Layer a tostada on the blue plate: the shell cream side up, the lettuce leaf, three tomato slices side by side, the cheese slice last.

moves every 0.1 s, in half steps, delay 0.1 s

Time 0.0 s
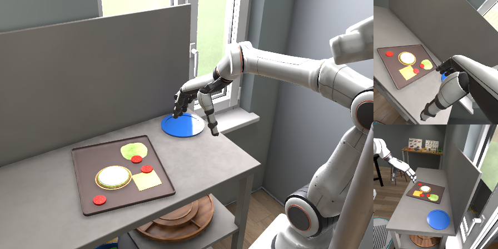C533 R510665507500600500424500565136t521485675i530648677m506649678r482650673l460647646e600593407

hold
Ri499500500m500497500
Ri497500500m500473498r500485502l500497502
Ri494500500m501438479r501441491l502469509
Ri493500499m502423446r502416458l509424494
Rm503444439r503429424l511414454
Rm502476456r501467433l506445432
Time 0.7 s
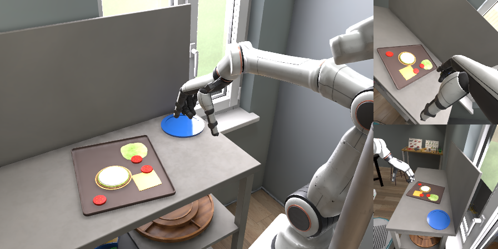C533 R510665507500600500424500565111t521484675i524647677m507585655r483589661l464610655e600593407

Rm501495483r501494465l502484452
R500500500m500498491l499502479
Ri499501500m500500494r501501498l501501494
R497502500t500506501i499496500m500500495l501501495
R489504498500504500500t500511501i500490500
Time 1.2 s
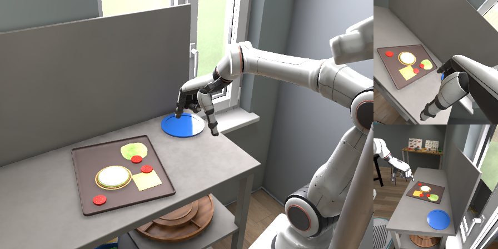C533 R510665507500600500424500565097t521484675i522643678m508561607r485557595l469555587e600593407

R479510497500506500500t500513501i500488500
R470514495501506501500t500513500i500489500
R460520494501506501500t500512500i500488500
R450524490501506501500t500513500i500488500
R444526490501506501500t500513500i500489500
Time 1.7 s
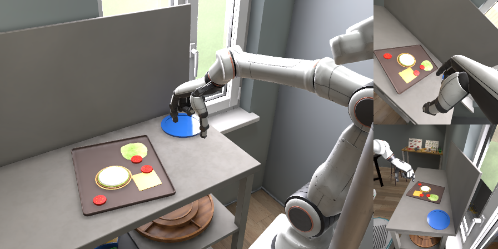C533 R503669506500600501427499569070t522503676i521627678m509562606r486557594l470555585e599592411

R441528490501506501500t500512500i500488495
R440528492500508503500t500510499i500488489
R441526490500508503500t500509494i501488482
R441528490501508501500t500510486i502491483
R443528489501508501500t500509484i501497491
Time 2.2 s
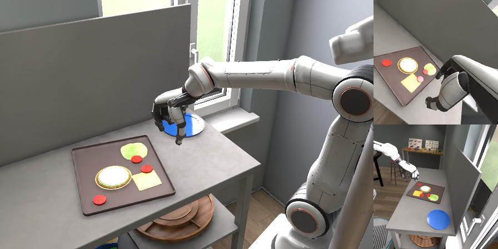C533 R487676503500600501432499574041t522521675i522605667m509562606r486557594l470555585e593590420

R441528490500508503500t500503491i501498496
R444526490502508504500t501505490
R443526492503508503500t500503499m500500499r500500499
R444526490501508501500t501501496m501500500
R441528490501508501500t500500502i500498500m501500500
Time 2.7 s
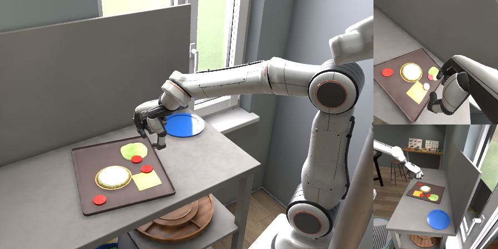C533 R470684501499600502439498579028t523532657i524600656m509562605r486557594l470555585e581591428

R441528490501508501500t500503500i500496499m500500497r500500497l501501497
R444526490500508503500t500501499i500499500m499500500r500500501l501500500
R444526490500508503500t501501497i500502501r500500501l500500501
R444526490503506503500m500500502
R446524492503506503500i500502500
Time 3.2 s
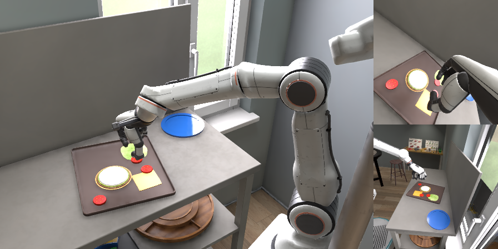C533 R454692498499600502445498584026t523533656i524598656m508562605r486557593l470555584e566593433

R453520493500506503500
R460518494501506501500
R470512495501506501500
R481506497501506501500
R491502498
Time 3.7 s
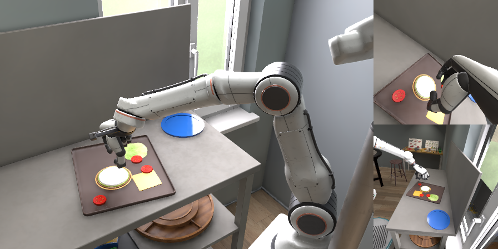C533 R441698496499600503450496587027t523533655i524600656m509562605r486557594l469555585e554598436

hold
hold
hold
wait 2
R504496501
hold
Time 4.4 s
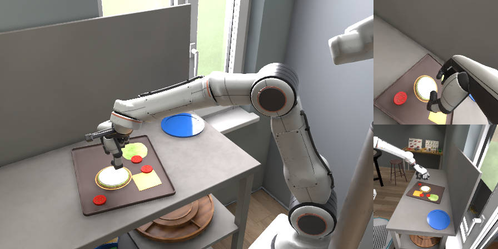C533 R439699496498600504451496587027t523533655i524600656m509562605r486557594l469555585e553598436

R506496500
hold
hold
Ri503496502r500497501
Rr499501506
Ri503496502r498501506
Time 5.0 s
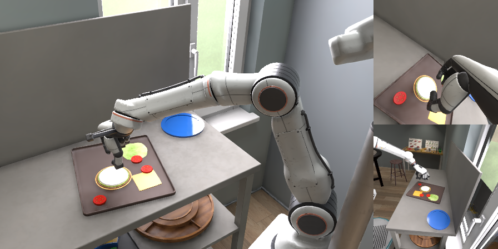C533 R440698496498600504451496587026t523533655i524600657m509562605r486557594l469555585e553598436

Ri502502503r498501506
Ri503509503r498501506
Ri503509503r499501506
Ri503509503r500502506
Ri501510502r500502506
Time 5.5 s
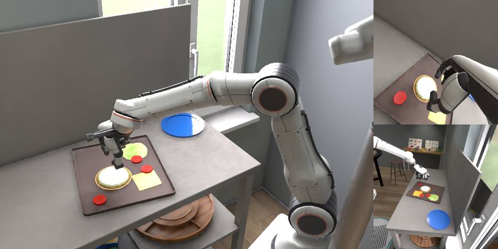C533 R440698496498600504451496587028t523533655i529604661m509562605r483557604l469556585e553598436

Ri501510502r500502506
Ri500510502r500503506
Ri501510501r500503506
Ri500510501r500503506
Ri501510500r500503506
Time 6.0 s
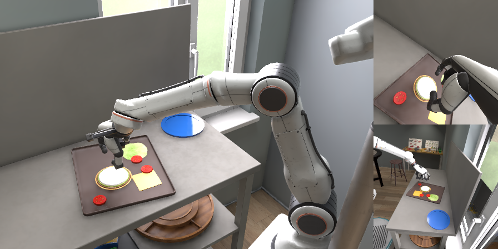C533 R440698496498600504451496587036t524533655i531619665m509562605r484561614l469556585e553598436

R503502500i500510500r500504506
R503506500i501509500r500504506
R503514500i500507500r500504506
R503518500i500505501r500504506
R504522501i500504501r500505506
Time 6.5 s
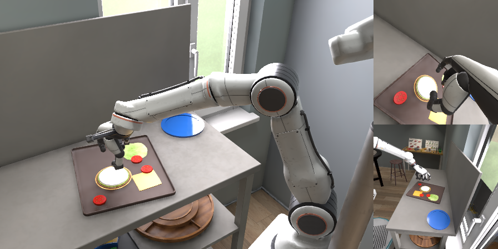C533 R440700496498600504451496587044t524533655i532634665m509562605r484567623l470556585e552598436

R504526501i500503501r500505506
R506532500i500503501r500505506
R506536500i500503501r500505506
R506534500i500503501r500506505
R504534501i500504501r500506505
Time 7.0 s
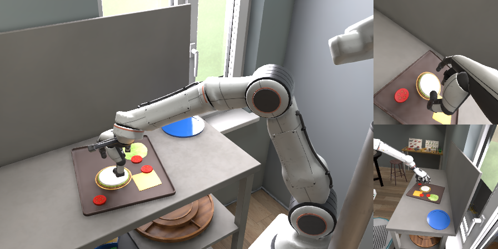C533 R440709496498600504451496587047t524533655i532640667m509562605r484574633l470556585e550600437

R504532501i500504500r500506505
R506526500i500504500r500506505
R504522498i500504500r500507505
R503516500r500507505
R503512500i500503500r500507504
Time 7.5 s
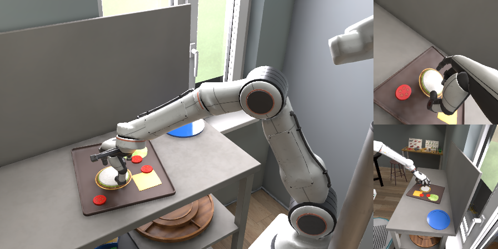C533 R441717496498600504451496587050t523533655i532646667m509562605r484584641l470556585e547602438

R503506500i500503500r499507504
R503502500i500503500r499508504
Ri500503500r499508504
Ri500503500r500508503
Ri500503500r500508503
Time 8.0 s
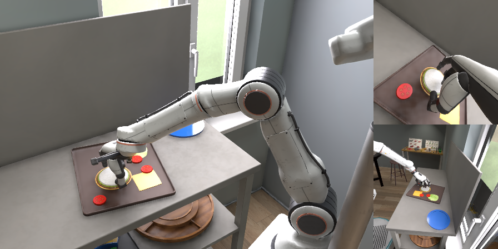C533 R441720496498600504451496587052t523533655i532651668m509562605r483596648l470556585e546602439

Ri500503500r500509503
Ri500503500r500509503
Ri500503500r500509502
Ri500503500r500509502
Ri500503500r499509502
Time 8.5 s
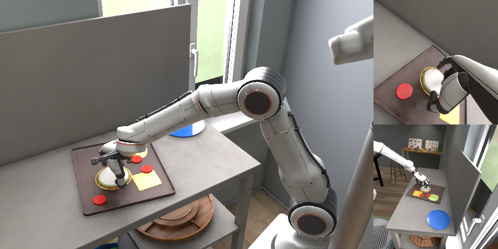C533 R441719496498600504451496587055t523533655i532656668m509562605r483610653l470556585e546602439

Ri500503500r499509501
Ri500503500r499509501
Ri500504499r500509501
Ri501504499
Ri501504499r500505501
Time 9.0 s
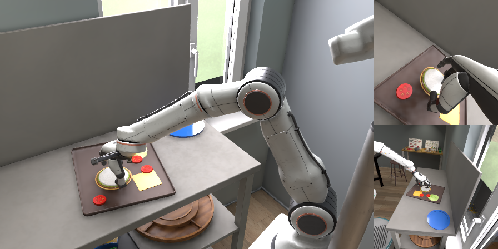C533 R441719496498600504451496587057t523533655i532661667m509562605r481625656l470556585e546602439

Ri500503499r500503502
Ri500503499r500503502
Ri500503499r500503502
Ri500503499r500503501
Ri500503499r500503501
Ri500503499r500503501
Rr500503501
Ri500503499r500503501
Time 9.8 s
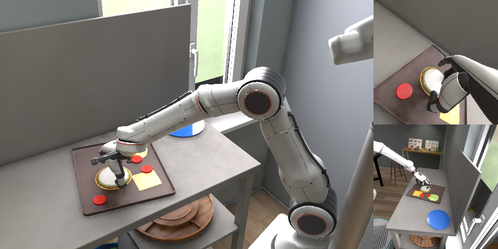C533 R441719496498600504451496587062t523533655i533670664m509562605r482634659l470556585e546602439

Rr500503501
Ri500503499r500503501
Ri500503499r500503501
Ri500503499r500503501
Ri501504498r499503501
Ri501504498r499503501
Ri501504497r500503501
Ri500504497r500503501
Rr500503501
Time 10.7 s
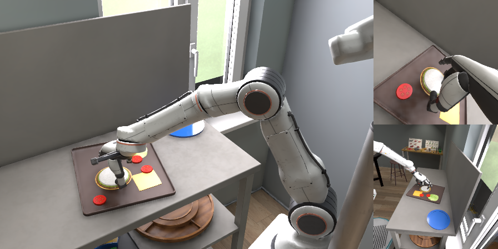C533 R441719496498600504451496587067t523533655i534680660m509562605r481643662l470556585e546602439

Ri500501500r500503501
Rr500503501
Ri500500501r500504501
Ri500501499r500504500
Ri500503498r500504500
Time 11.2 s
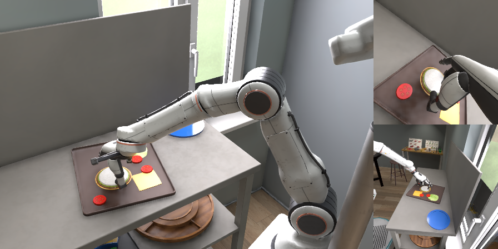C533 R441719496498600504451496587068t523533655i534682659m509562605r481649664l470556585e546602439

Ri500504497r500504500
hold
Ri500500499r500503500
Rr500503500
Ri500498501r500503500
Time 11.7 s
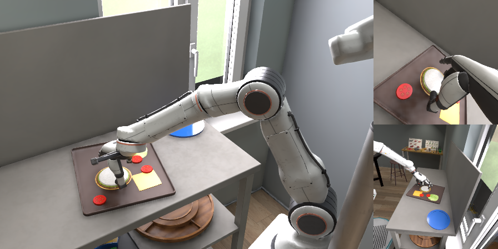C533 R441719496498600504451496587069t523533655i534684657m509562605r481654664l470556585e546602439

R503498500i500498502r500503500
R503500500i500497503r500503500
R503502500i500500501r500503500
R503504500r499503500
R503504500r499503500
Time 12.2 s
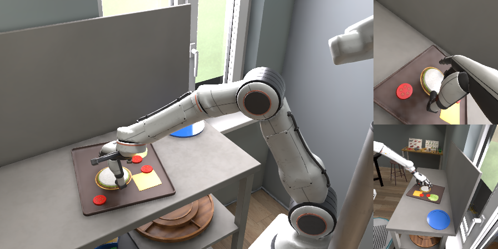C533 R441720496498600504451496587068t523533655i534683659m509562605r480659664l470556585e546602439

R503504500i500503497r500503500
R503506500r500503500
R503506500r500503500
R503506500i501504497r500503500
R503504500r500504500
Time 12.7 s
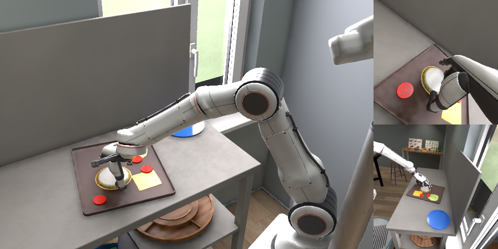C533 R441722496498600504451496587067t524533655i534680660m509562605r480665664l470556585e545603439

R503504500r500504499
R501504501i500504497r500504499
R503504500r500504499
R504502501r500504499
R503500500i500500499r499504499
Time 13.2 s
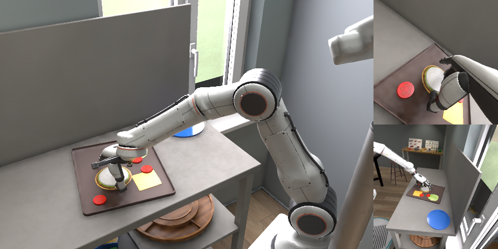C533 R441724497498600504451496587069t524533655i534685657m509562605r480671663l470556585e544603439

R503500500i500499500r499504499
Ri500498502r499504499
Ri500498502r500504499
Rr500504498
Rr500504498
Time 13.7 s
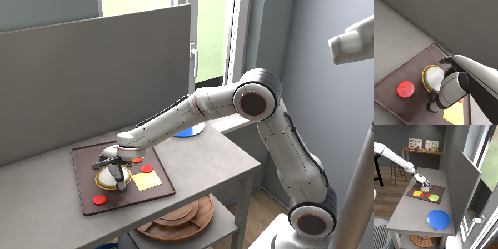C533 R441724497498600504451496587068t523533655i534683658m509562605r479678661l470556585e544603439

R501500501r500502499
R503512500
R503522500501500501500r500501500
R503524500
R503516500r500501499
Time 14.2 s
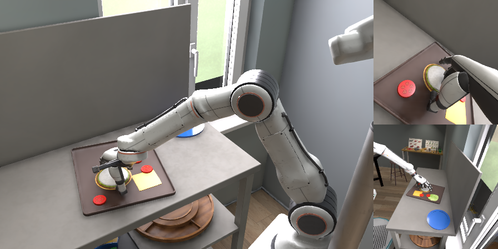C533 R441727497498600505451495587068t523533654i534683659m509562605r479681659l470556585e542604440

R503512500
R504512501
Ri499500500
hold
R504510501
R504500501i500501500
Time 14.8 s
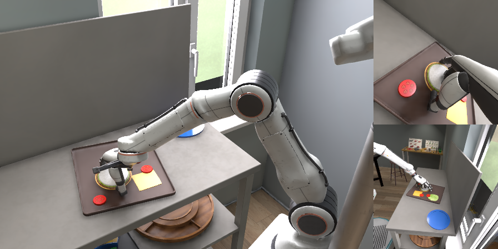C533 R441728497498600504451495587067t523534654i534683658m509562605r479682659l470556585e542605440

R504488501
R501472501501500501500i501500500
R500458500i501501499
R503460500i501501499
R503472500
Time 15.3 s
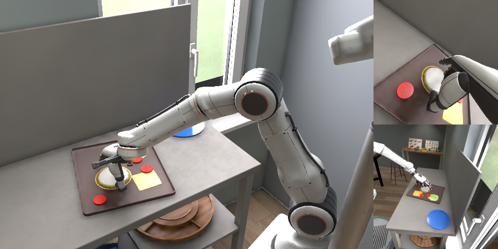C533 R441722497497600505451494587068t523533655i534682659m509562605r479682659l470556585e544603439

R503486500i500501499
hold
Ri500501499
Ri500502499
R503500500500502500500i500502499
R497512497500510500500i500501499
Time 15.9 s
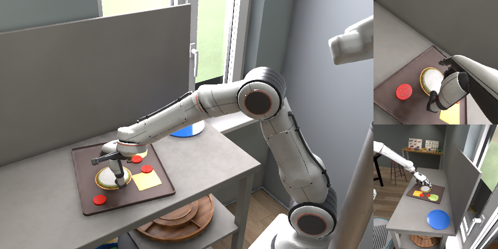C533 R441719497497600505451495587066t524533655i534678662m509562605r479682659l470556585e546602439

R491524495500518500500i500501499
R491532495500520500500i500501499
R497530497501520501500i500502499
R501522499501514501500
R503514500
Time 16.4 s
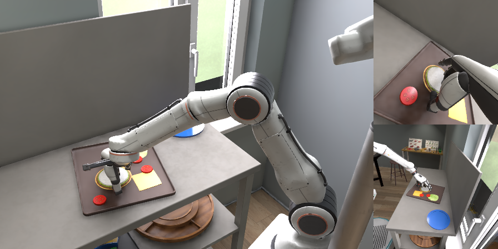C533 R439726496498600505465495594065t524533655i534677663m509562605r479682658l470556585e539606439

R503506500i500501499
R503502500500500500500i500501499
hold
Ri500503498
Ri500503498
R503500500
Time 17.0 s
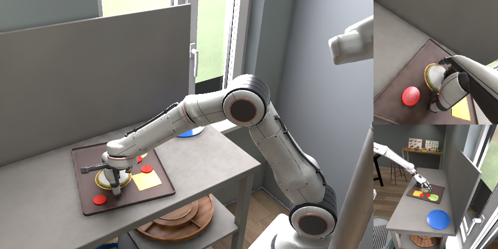C533 R439728496498600505467494594067t524533655i534682659m509562605r479682658l470556585e538607439

R503502500i500501499
Ri500501499
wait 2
Ri499499501r501497502
hold
Rr501497502
Ri499499501r501497502
Ri499498501r501497502
Ri499498502r500496502
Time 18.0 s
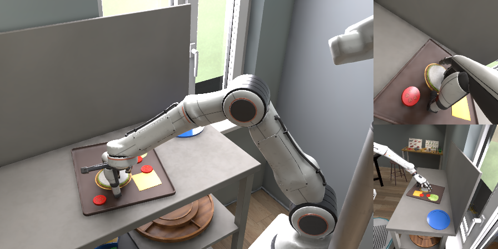C533 R439728496498600505467495594067t523533654i533682659m509562605r480678661l470556585e538607439

Ri500497502r500496502
Ri500497502r500496502
Ri500498501r500496502
Rr500496502
Ri500499501
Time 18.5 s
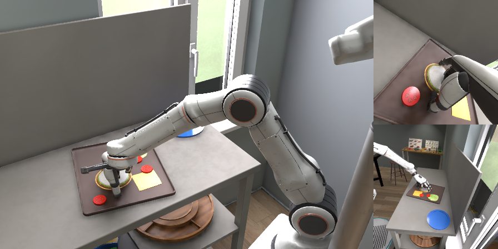C533 R439728496498600505467495594065t523533655i532677663m509562605r480673664l470556585e538607439

Rr501496502
hold
R503502500501500501500
R503502500504500501500r500498501
hold
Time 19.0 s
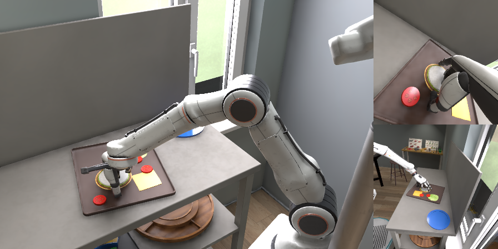C533 R439728496498600506467494594065t523533655i532676663m509562605r481670665l470556585e538607439

R503500500500500500500r500498501
R503500500499500499500
R503498500497500500500r501497501
R503496500496500499500
R503492500494500497500
